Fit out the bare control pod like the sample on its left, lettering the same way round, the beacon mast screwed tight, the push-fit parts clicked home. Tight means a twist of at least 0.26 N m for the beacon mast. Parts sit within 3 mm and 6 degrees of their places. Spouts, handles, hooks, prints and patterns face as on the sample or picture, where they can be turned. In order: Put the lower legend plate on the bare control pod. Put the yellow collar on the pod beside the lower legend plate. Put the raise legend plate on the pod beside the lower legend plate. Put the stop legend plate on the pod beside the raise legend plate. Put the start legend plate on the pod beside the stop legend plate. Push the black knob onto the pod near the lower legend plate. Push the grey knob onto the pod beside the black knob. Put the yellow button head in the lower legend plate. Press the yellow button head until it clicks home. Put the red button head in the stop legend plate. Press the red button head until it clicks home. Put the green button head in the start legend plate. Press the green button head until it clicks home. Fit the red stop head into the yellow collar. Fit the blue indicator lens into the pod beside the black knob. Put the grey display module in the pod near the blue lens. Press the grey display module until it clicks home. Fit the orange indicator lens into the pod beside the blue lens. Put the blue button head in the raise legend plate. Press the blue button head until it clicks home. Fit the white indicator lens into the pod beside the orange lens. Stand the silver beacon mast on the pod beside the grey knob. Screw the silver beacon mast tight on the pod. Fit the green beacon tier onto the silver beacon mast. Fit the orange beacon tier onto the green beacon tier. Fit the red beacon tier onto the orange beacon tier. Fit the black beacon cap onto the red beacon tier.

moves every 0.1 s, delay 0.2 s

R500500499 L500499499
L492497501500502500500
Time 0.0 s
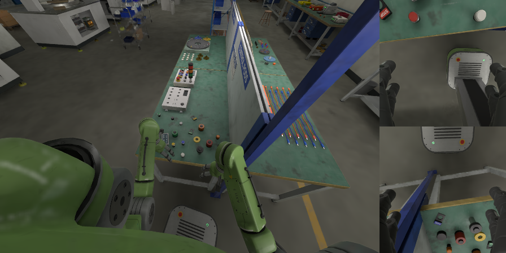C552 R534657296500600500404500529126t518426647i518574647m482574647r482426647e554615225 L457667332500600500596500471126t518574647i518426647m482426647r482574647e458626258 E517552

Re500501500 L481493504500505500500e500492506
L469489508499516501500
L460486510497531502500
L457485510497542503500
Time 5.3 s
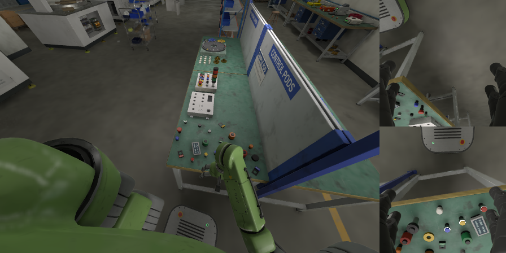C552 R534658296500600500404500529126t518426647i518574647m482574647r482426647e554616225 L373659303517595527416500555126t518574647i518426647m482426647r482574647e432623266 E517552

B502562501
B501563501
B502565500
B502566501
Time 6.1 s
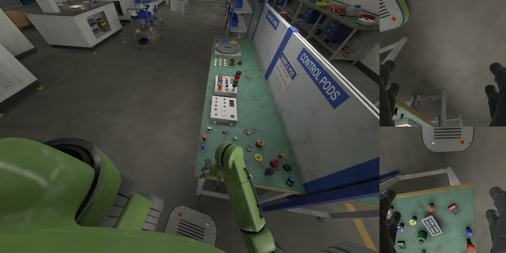C552 R534658296500600500404500529126t518426647i518574647m482574647r482426647e554616225 L373659303518595527416500555126t518574647i518426647m482426647r482574647e432623266 E517552

B502568501
B502568501
B502568501
B501568501
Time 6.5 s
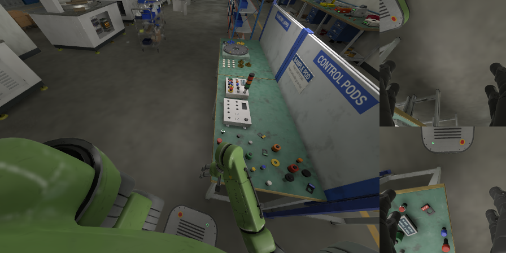C552 R534658296500600500404500529126t518426647i518574647m482574647r482426647e554616225 L373659303518595527416500555126t518574647i518426647m482426647r482574647e433623266 E517552

B501568501
B502567500
B502566501
B502565501
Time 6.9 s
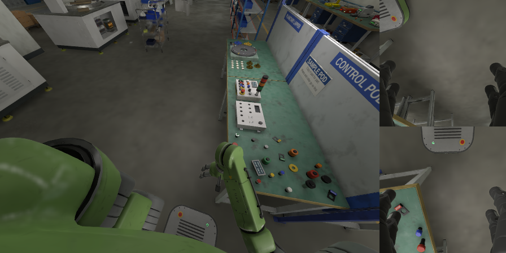C552 R534658296500600500404500529126t518426647i518574647m482574647r482426647e554616225 L373659303518595527416500555126t518574647i518426647m482426647r482574647e432623265 E517552

B501563501
B502562500
B502561501
B501560501
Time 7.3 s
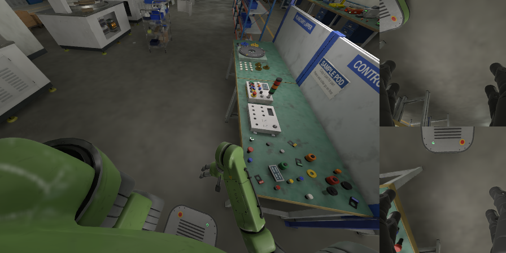C552 R534658296500600500404500529126t518426647i518574647m482574647r482426647e554616225 L373659303518595527416500555126t518574647i518426647m482426647r482574647e433623266 E517552

B501558501
B501556500
B501554501
B501552501
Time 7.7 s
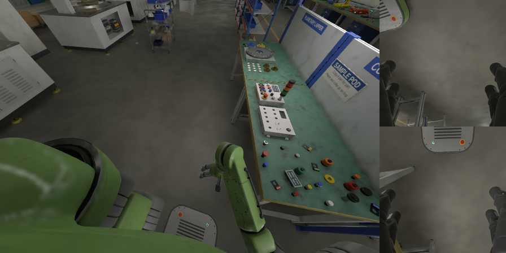C552 R534658296500600500404500529126t518426647i518574647m482574647r482426647e554616225 L373659303518595527416500555126t518574647i518426647m482426647r482574647e433623265 E517552

B501550501
B501547500
B501544500
B501542500
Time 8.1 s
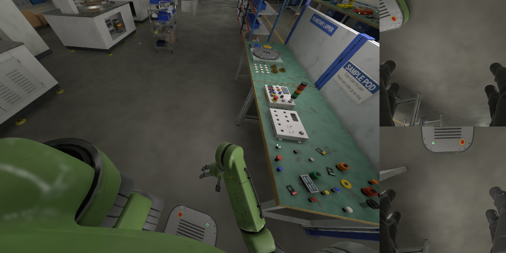C552 R534658296500600500404500529126t518426647i518574647m482574647r482426647e554616225 L373659303518595527416500555126t518574647i518426647m482426647r482574647e433623266 E517552

B501539501
B501537501
B501533500
B501531500
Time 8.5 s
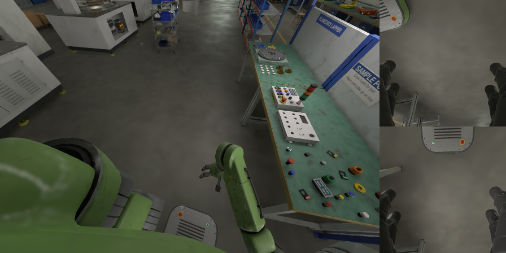C552 R534658296500600500404500529126t518426647i518574647m482574647r482426647e554616225 L373659303518595527416500555126t518574647i518426647m482426647r482574647e433623266 E517552

B501527500
B501525501
B501521500
B500518500
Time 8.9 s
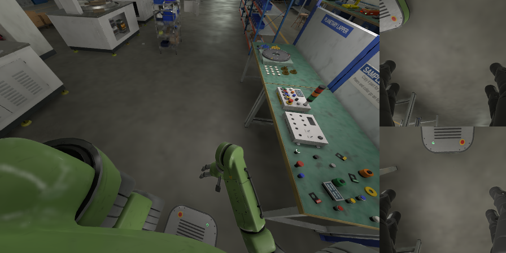C552 R534658296500600500404500529126t518426647i518574647m482574647r482426647e554616225 L373659303518595527416500555126t518574647i518426647m482426647r482574647e433623266 E517552

B500515500
B500512501
B500508500
B500505500
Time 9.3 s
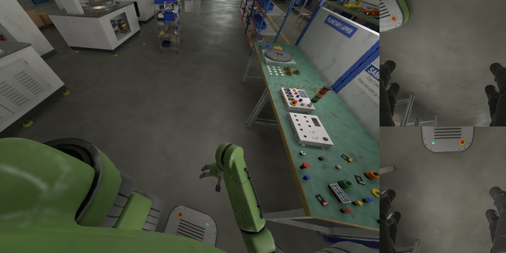C552 R534658296500600500404500529126t518426647i518574647m482574647r482426647e554616225 L373659303518595527416500555126t518574647i518426647m482426647r482574647e433623265 E517552

hold
B503500498
B507498495
B513498492
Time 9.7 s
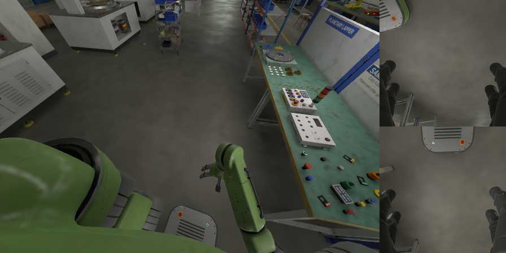C552 R534658296500600500404500529126t518426647i518574647m482574647r482426647e554616225 L373659303518595527416500555126t518574647i518426647m482426647r482574647e433623266 E517552

L502500502500500500500 B517498490
B521497487
B525496484
B530495481
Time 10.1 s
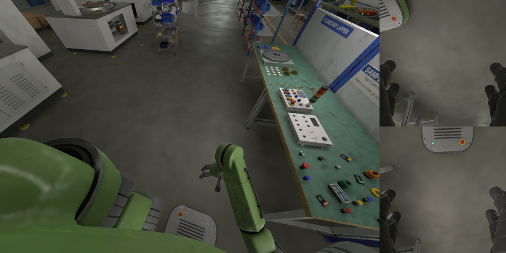C552 R534658297500600500404500529126t518426647i518574647m482574647r482426647e554616226 L373659303518595528416500555126t518574647i518426647m482426647r482574647e433623267 E517552

B535495478
B538494476
R502500501 B542493473
B545493471
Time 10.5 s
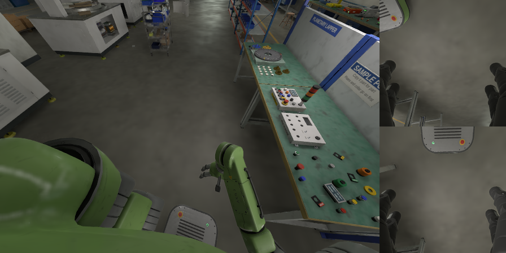C552 R534658297500600500404500529126t518426647i518574647m482574647r482426647e555616226 L373659303518594527416500555126t518574647i518426647m482426647r482574647e433623266 E517552

B549492468
B552492467
B555491465
B558490463
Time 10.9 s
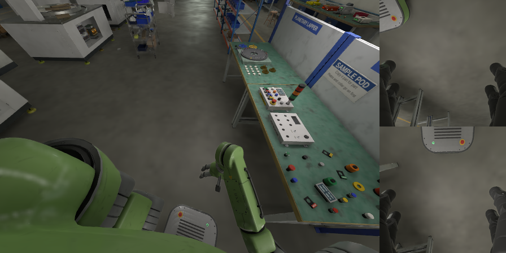C552 R534658297500600500404500529126t518426647i518574647m482574647r482426647e554616225 L373659303518595527416500555126t518574647i518426647m482426647r482574647e433623266 E517552

B561489461
B563489460
B564489459
B566488458
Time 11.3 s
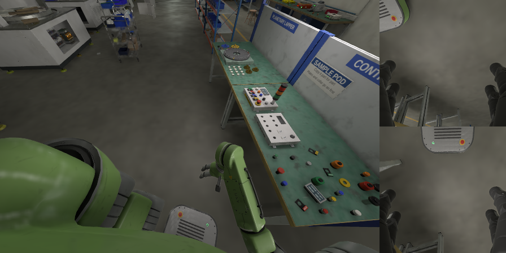C552 R534658297500600500404500529126t518426647i518574647m482574647r482426647e555616225 L373659303518595527416500555126t518574647i518426647m482426647r482574647e433623266 E517552

B567488457
L501499499 B568488456
B569488455
B570488456
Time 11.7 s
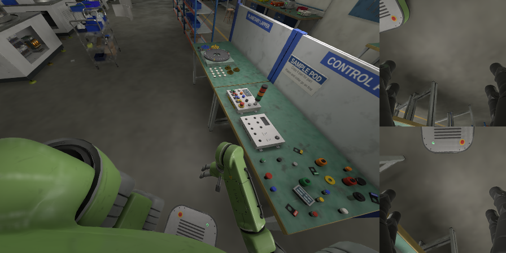C552 R534658296500600500404500529126t518426647i518574647m482574647r482426647e554616225 L373659303518595527416500555126t518574647i518426647m482426647r482574647e433623266 E517552

B570488456
B569488456
B568488456
B568488456
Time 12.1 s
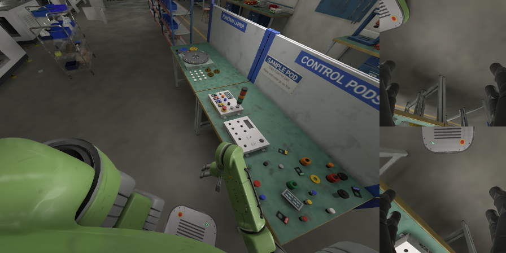C552 R534658296500600500404500529126t518426647i518574647m482574647r482426647e554616225 L373659303518595527416500555126t518574647i518426647m482426647r482574647e433623266 E517552

B567488457
B566488458
B564489459
B562490460
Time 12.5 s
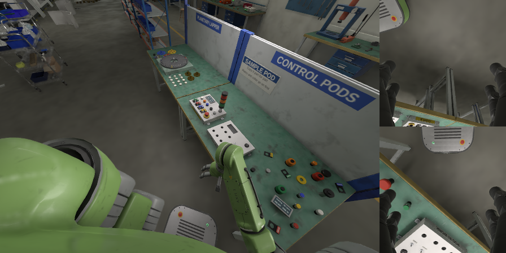C552 R534658296500600500404500529126t518426647i518574647m482574647r482426647e554616225 L373659303518595527416500555126t518574647i518426647m482426647r482574647e433623265 E517552

B559490462
B557490464
B554491466
B551492467
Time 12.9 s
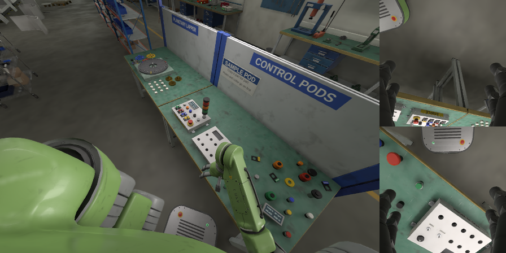C552 R534658296500600500404500529126t518426647i518574647m482574647r482426647e554616224 L373659303518595527416500555126t518574647i518426647m482426647r482574647e433623265 E517552

B547492469
B544493472
B540494474
B536494477
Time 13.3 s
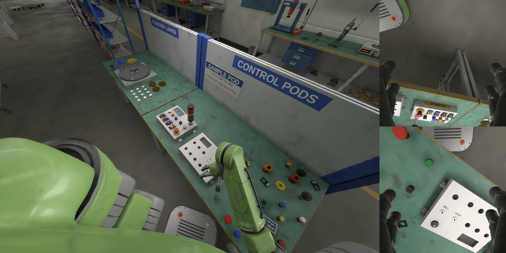C552 R534658296500600500404500529126t518426647i518574647m482574647r482426647e554616224 L373659303518595527416500555126t518574647i518426647m482426647r482574647e432623265 E517552

B532495479
B529496482
B524497485
B519497488
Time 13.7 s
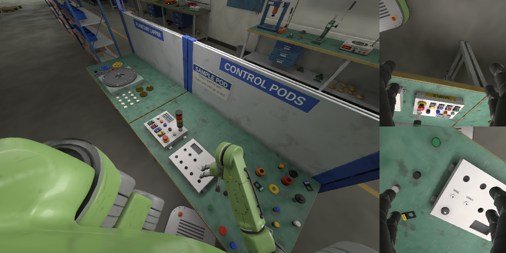C552 R534658296500600500404500529126t518426647i518574647m482574647r482426647e554616224 L373659303518595527416500555126t518574647i518426647m482426647r482574647e432623265 E517552

B515498491
B510498493
B505499496
hold
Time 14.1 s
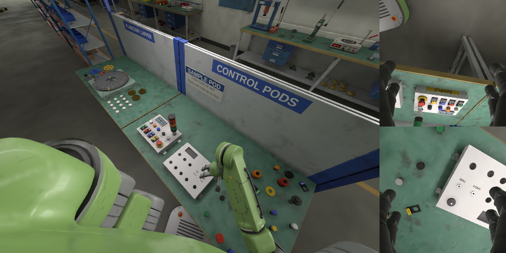C552 R534658296500600500404500529126t518426647i518574647m482574647r482426647e554616224 L373659303518595527416500555126t518574647i518426647m482426647r482574647e432623265 E517552

hold
hold
hold
hold
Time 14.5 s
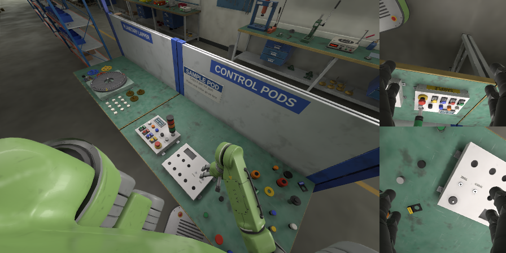C552 R534658296500600500404500529126t518426647i518574647m482574647r482426647e554616225 L373659303518595527416500555126t518574647i518426647m482426647r482574647e432623266 E517552

hold
R501502500 L501501500
R501507499e500507500 L501507499e500508500
R501515499e500515500 L501514499e500515500
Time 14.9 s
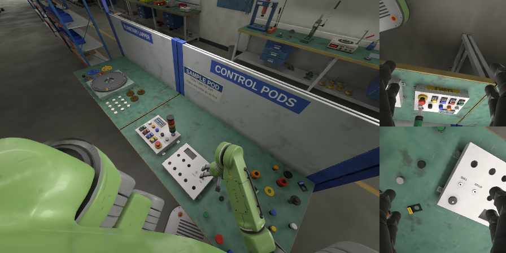C552 R534658296500600500404500529126t518426647i518574647m482574647r482426647e554616225 L373659303518595527416500555126t518574647i518426647m482426647r482574647e433623266 E517552

R501523499e500522499 L501522499e501522500
R501526499e500525499 L501526499e500525500
R501527499e500526499 L501526499e500526500
R501524500e500524500 L501523500e500525500
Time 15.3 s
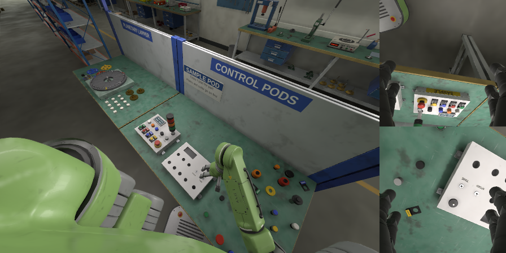C552 R534659297500600500404500529126t518426647i518574647m482574647r482426647e554616225 L373660303518595527416500555126t518574647i518426647m482426647r482574647e433623266 E517552

R501522500e500523500 L501522500e500523500
R501521499e500522500 L501521499e500522500
R501522499e500522500 L501521499e500522500
R501520499e500521500 L501519499e500521500
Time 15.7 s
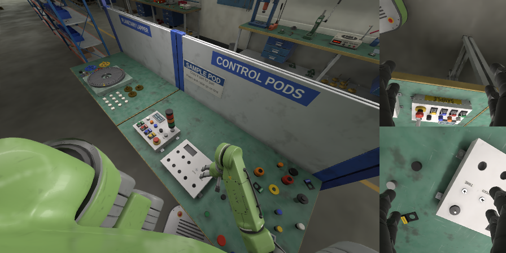C552 R534660297500600500404500529126t518426647i518574647m482574647r482426647e554617225 L373661303518595527416500555126t518574647i518426647m482426647r482574647e433624266 E517552

R501514499e499518501 L500514499e499516501
Re500509501
hold
R501500499e500500500 Le500500500
